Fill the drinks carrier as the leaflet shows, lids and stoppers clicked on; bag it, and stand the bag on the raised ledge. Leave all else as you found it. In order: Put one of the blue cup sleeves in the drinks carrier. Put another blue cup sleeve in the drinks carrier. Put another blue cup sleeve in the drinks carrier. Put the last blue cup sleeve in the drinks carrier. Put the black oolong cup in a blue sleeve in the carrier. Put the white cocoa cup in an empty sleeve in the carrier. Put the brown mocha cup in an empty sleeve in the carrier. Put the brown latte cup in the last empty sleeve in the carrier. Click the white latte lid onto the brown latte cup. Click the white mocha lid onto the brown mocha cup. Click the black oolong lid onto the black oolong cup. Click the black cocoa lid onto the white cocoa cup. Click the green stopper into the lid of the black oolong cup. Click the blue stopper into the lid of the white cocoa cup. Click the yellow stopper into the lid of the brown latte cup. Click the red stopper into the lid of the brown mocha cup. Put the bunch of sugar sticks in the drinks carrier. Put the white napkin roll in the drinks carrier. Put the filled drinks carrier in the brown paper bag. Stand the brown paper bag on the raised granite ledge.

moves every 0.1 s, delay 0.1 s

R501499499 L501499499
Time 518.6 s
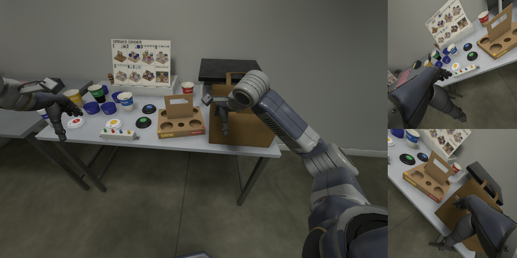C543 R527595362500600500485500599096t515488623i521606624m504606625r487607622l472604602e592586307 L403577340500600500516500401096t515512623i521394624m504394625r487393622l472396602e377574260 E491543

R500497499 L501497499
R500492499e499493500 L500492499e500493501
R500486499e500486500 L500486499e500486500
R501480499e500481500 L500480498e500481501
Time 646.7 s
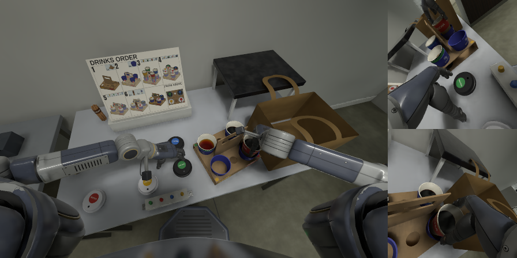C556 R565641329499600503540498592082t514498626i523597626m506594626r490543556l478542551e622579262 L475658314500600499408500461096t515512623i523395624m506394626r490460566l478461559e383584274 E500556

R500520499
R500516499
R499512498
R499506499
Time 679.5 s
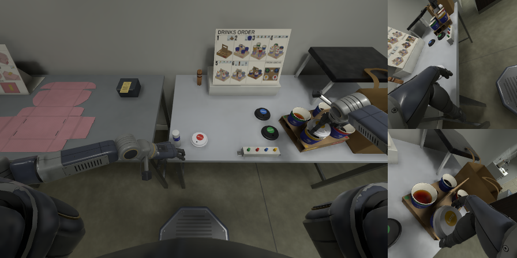C556 R646636348499600500586501551089t515493624i523597625m506597625r490542557l478541553e626568256 L475658314500600499408500461096t515512623i523395624m506394626r490460566l478461559e383584274 E500556

R504517501
hold
R498500499
hold
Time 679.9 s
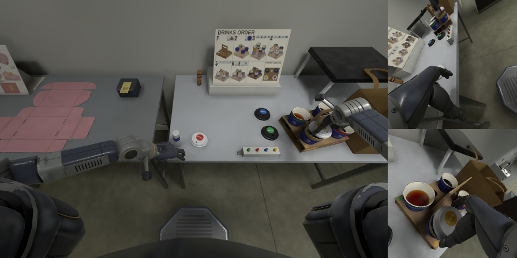C556 R650643349499600500585501553089t515493624i523597625m506597625r490542557l478541553e625571257 L475658314500600499408500461096t515512623i523395624m506394626r490460566l478461559e383584274 E500556

hold
hold
R499503498503500498500
R498506497505501496500
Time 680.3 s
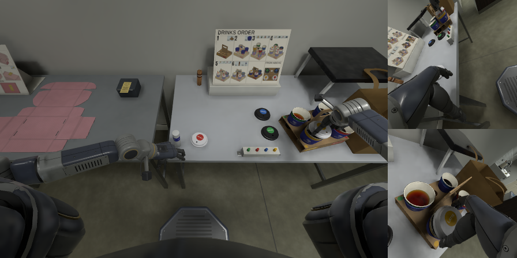C556 R650643349499600500585500553089t515493624i523597625m506597625r490542557l478541553e625571257 L475658314500600499408500461096t515512623i523395624m506394626r490460566l478461559e383584274 E500556

R498506497504501497500
R499505498
R499505499
R499503500
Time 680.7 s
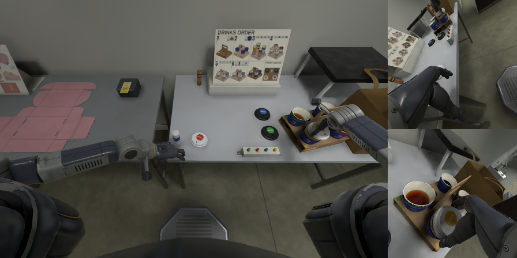C556 R650646348503600506585494552089t515493624i523597625m506597625r490542557l478541553e624574255 L475658314500600499408500461096t515512623i523395624m506394626r490460566l478461559e383584274 E500556

R498501502
R498500504
R498500503498500500500
R499501501495500499500
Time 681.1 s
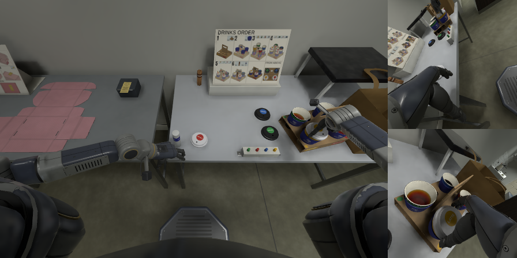C556 R650647350503600506585494552089t515493624i523597625m506597625r490542557l478541553e624575256 L475658314500600499408500461096t515512623i523395624m506394626r490460566l478461559e383584274 E500556

R499502501494500498500
R499503500495499499500
R499502499497499499500t501511502i500493501m500497500
Rt502513502i500492501l501500499
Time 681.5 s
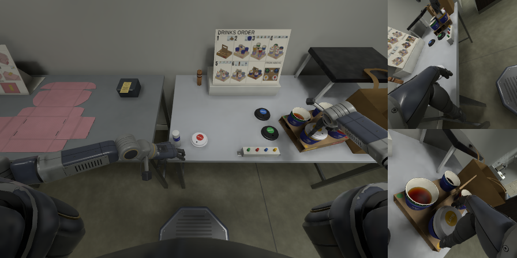C556 R650648350505600498585497553090t515493624i523597625m506597625r490542557l478541553e623574261 L475658314500600499408500461096t515512623i523395624m506394626r490460566l478461559e383584274 E500556

hold
Rt501514503m500496500r500501499
Rt501516503i500490502m500494500
R499502499t501517503r500500501
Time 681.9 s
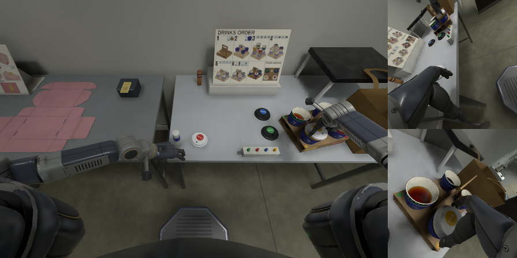C556 R650648350506600497585497553089t515493624i524598625m506597625r490543557l479541552e623574261 L475658314500600499408500461096t515512623i523395624m506394626r490460566l478461559e383584274 E500556

R499503499t501518503i500489502m500493500r500499501l500499501
Rt501520502i499488501r500499501
R499504499t501521502i499487501m500492500
R500505499t501522502m500491500
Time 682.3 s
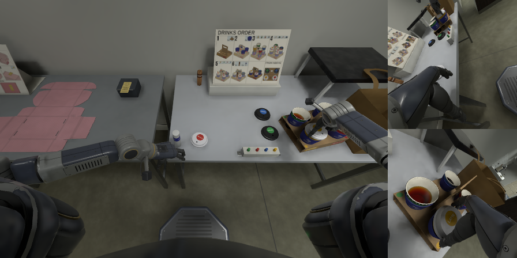C556 R650648350506600497585497553089t515494625i524597625m506597625r490542558l478541553e624574262 L475658314500600499408500461096t515512623i523395624m506394626r490460566l478461559e383584274 E500556

R500505499t502523503i500486502
R499506499t502525503m500491500
R499508499t502527503i499485502m500490500
R499510499
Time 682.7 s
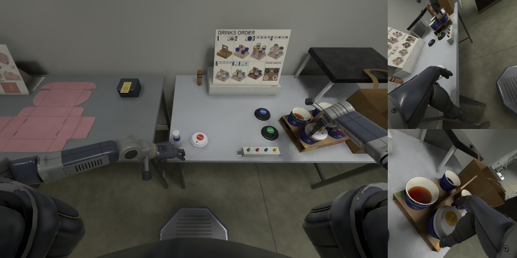C556 R650649351506600497585496553089t515493624i524597625m506597625r490542558l478541553e624575262 L475658314500600499408500461096t515512623i523395624m506394626r490460566l478461559e384584274 E500556

R499511499t503529502i499484501m500489500r500501499l500501499e499502502
Rt503531502i499483501
hold
Rt504533502i499482501m500487500r500500499
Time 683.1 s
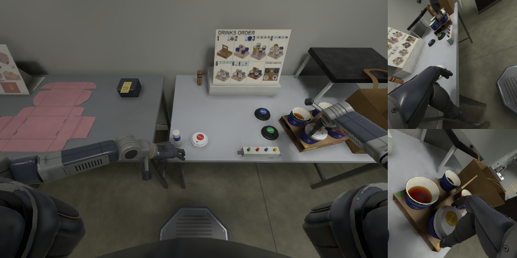C556 R650649351506600497585496553088t514493624i523597625m506596625r490543557l478541552e624574263 L475658315500600499408500461096t515512623i523395624m506394626r490460566l478461559e384584275 E500556

hold
Rt503525503i500487502m500491500 L500498501500499500500
R499505499t501508502i500496501m500497500 L492488506500493500500
R499500499500500500500t500499500i500501500m500501500r500500501 L483477512500486500500
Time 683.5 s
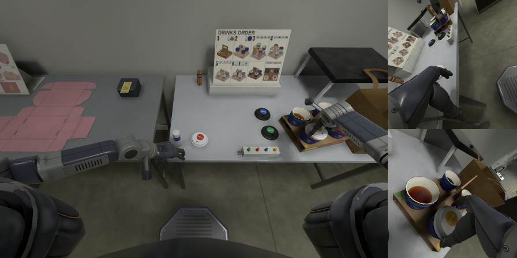C556 R650649351506600497585496553088t514493624i523597625m505596625r490543557l478541552e624574263 L475658315500600499408500460096t515512623i523395624m506394626r490460566l478461559e384584274 E500556

R500500499t500498500i500502500m500502500 L479473514500483500500
R499500498t500498499i500503500m500504500 L478473514500483501500
Rt501498499i500504500m500505500 L478473514500483501500
Rt501497499i500505499m501508500r500500502l500500502 L478473514500483500500
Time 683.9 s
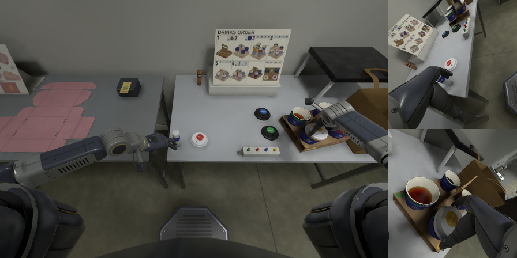C556 R650649350506600497585496553094t513490624i523600625m505599625r490542557l478541552e623574261 L466647321500600499420499440096t515512623i523395624m506394626r490460566l478461559e379581265 E500556

Rt501498500i500505499r500500504l501498505 L477473514501483500500
R500497499r500498506l500499503 L478473514501483500500
R500486499 L478473514500484500500
R498476498r500500502l501499503 L479475513500485500500e497489499
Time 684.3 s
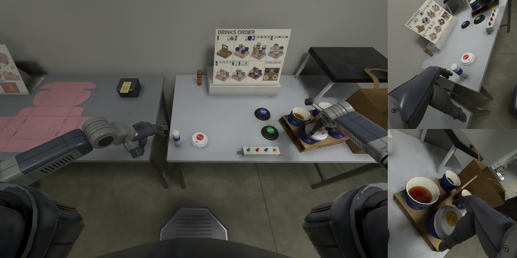C556 R650648350506600497585496553096t515487623i523607624m506607625r490542562l478540556e623574261 L456635327500600500439500421096t515512623i523395624m506394626r490460566l478461559e377579260 E500556

R486476494r500500502 L488485508500490500500
R473482488l501499503e504489491
R462491482l500500502e503494490 L499500499
R455498479r500499501e502499489
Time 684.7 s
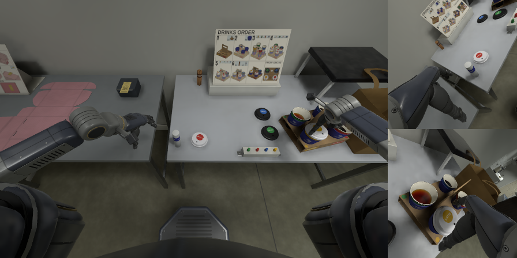C556 R644639348506600498585496553096t515488623i523606624m506607625r490541565l479539558e625569258 L450628331500600500452500412096t515512623i523395624m506394626r490460566l478461559e376576259 E500556

R452501478500500501500e500505493
R452503478e499506497
R452503479500501501500e499507499
R452502479e498508503
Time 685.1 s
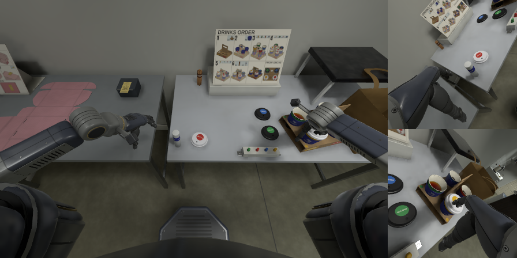C556 R623639339506600498585496553096t515488623i523606624m506607625r490540566l479539560e626570254 L450628331500600500451500413096t515512623i523395624m506394626r490460566l478461559e376576259 E500556

R451502479500500501500e497510506
R451503480e496512511
R451503482500500501500e493514518
R450502486e491516524
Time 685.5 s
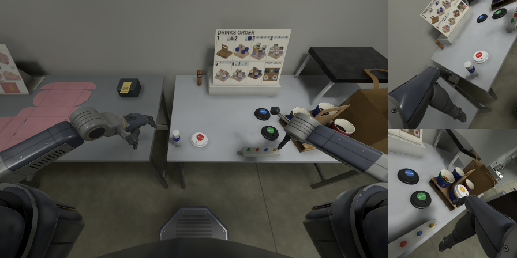C556 R602640330505600499585496552096t515488623i523606624m506607625r490540566l479539560e624575256 L450628331500600500451500413096t515512623i523395624m506394626r490460566l478461559e376576259 E500556

R449502490499500501500e486519532
R448503495499500501500e481521538
R448503501500501501500e475522542
R449503505e470522542
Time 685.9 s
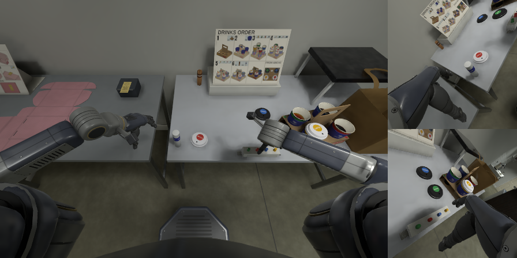C556 R579641326504600499585497552096t515488623i523606624m506607625r490540566l479539560e619583269 L451628331500600500451500413096t515512623i523395624m506394626r490460566l478461559e376576259 E500556

R450503509500500501500e466519541
R451503514e462516539
R452503518500500501500e459512537
R453503520e458508534
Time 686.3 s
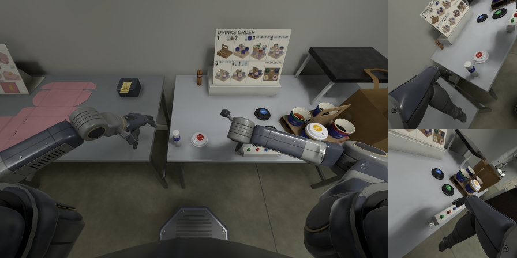C556 R557643331503600499586498551096t515488623i523606624m506607625r490540566l479539560e604591288 L451628331500600500451500413096t515512623i523395624m506394626r490460566l478461559e376576259 E500556

R453504521501500501500e458506531
R454506521e457504527
R455511520501500501500e457503522
R457516520e457502517
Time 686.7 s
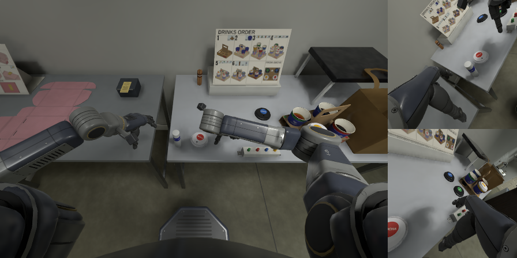C556 R536645340502600499586498551096t515488623i523606624m506607625r490540566l479539560e584594302 L451628331500600500451500413096t515512623i523395624m506394626r490460566l478461559e376576259 E500556

R459521519501500502500e458503512
R462526518e459503508
R465531517e458504505
R469531515e461504502
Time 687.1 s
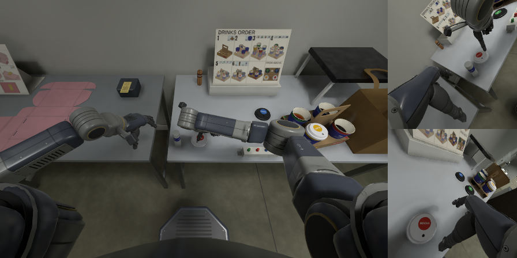C556 R517655349501600499586499550096t515488623i523606624m506607625r490540566l479539560e565595308 L451628331500600500451500413096t515512623i523395624m506394626r490460566l478461559e376576259 E500556

R482520509
hold
hold
R503499499501500501500
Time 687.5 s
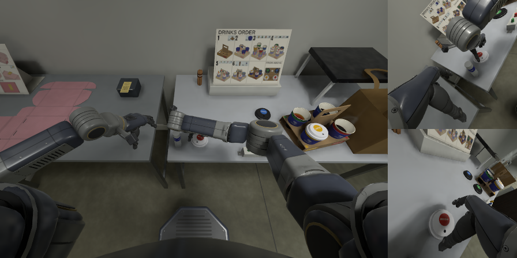C556 R508663353501600499586499551096t515488623i523606624m506607625r490540566l479539560e554596308 L451628331500600500451500413096t515512623i523395624m506394626r490460566l478461559e377576259 E500556

hold
R500501499
R501510499500504500500
R502519499500507501500
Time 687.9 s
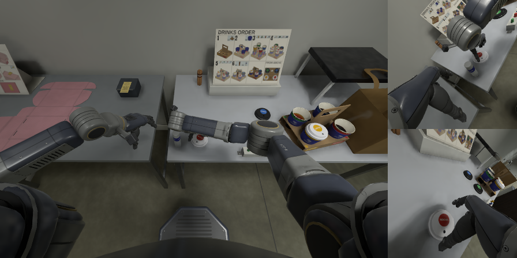C556 R508664354500600500586500551096t515488623i523606624m506607625r490540566l479539560e554597308 L451628331500600500451500413096t515512623i523395624m506394626r490460566l478461559e376576259 E500556

R502520499501505501500
R501517500501503500500
R501517500
R501515499
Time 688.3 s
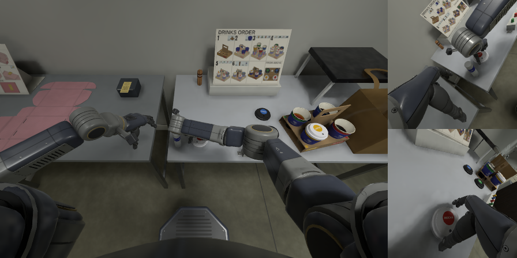C556 R509672354500600500590500544096t515488623i523606624m506607625r490540566l479539560e550600306 L451628331500600500451500413096t515512623i523395624m506394626r490460566l478461559e377576259 E500556

R501509499
hold
Rm500499501
hold
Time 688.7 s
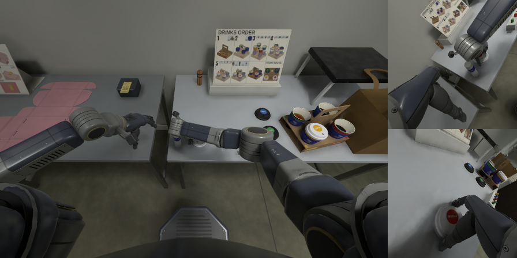C556 R509676354501600501590499543096t515488623i523606624m506607624r490540566l479539560e549601306 L451628331500600500451500413096t515512623i523395624m506394626r490460566l478461559e377576259 E500556

Rt500504501i500496501m500493501
Ri500495502
Ri501494501
Rt500508501i501494500m500493501
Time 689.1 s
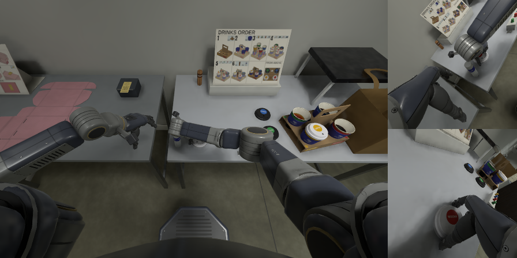C556 R509676354501600501590499543096t515490624i523603625m506606624r490540566l479539560e548601306 L451628331500600500451500413096t515512623i523395624m506394626r490460566l478461559e377576259 E500556

Ri500496500m500493501
Rt500502501i500501500m500493501
Rm500493501
Rm500493501
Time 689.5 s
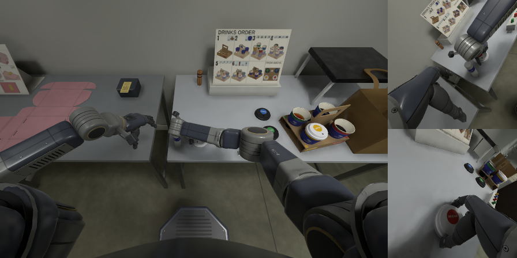C556 R509676354501600501590499543095t514493624i524601625m506604624r490540566l479539560e548601306 L451628331500600500451500413096t515512623i523395624m506394626r490460566l478461559e377576259 E500556

Rt501500500m500493501
hold
Rm500493501
hold
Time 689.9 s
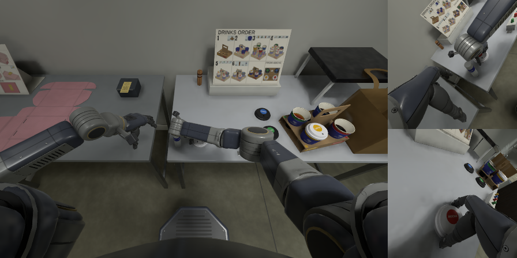C556 R509676354501600501590499543094t514492624i524601625m506602624r490540566l479539560e548601306 L451628331500600500451500413096t515512623i523395624m506394626r490460566l478461559e376576259 E500556

hold
hold
Rt500503501i500498501m500497501
Rt501508502i499496501m500495501r500501498l500500499
